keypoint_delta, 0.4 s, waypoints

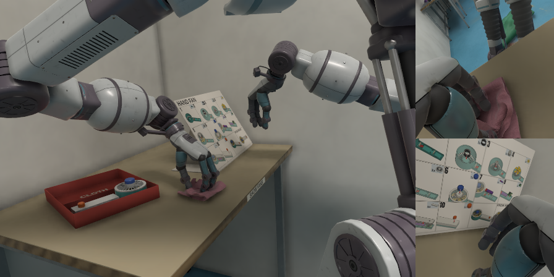R 176 198 1111, 0 100 1, -38 -1 92, 32, tips 22 32 153, 30 84 155, 6 84 154. L -63 336 894, 0 100 1, -89 0 46, 33, tips 21 -32 153, 30 -85 154, 6 -85 154. Base. Camera 358, -2 21 98, 100 8 0

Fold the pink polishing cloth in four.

R500500500t500500500i500500500m500500500 L504502498496501503504501499t500500500m500500500 B500500500
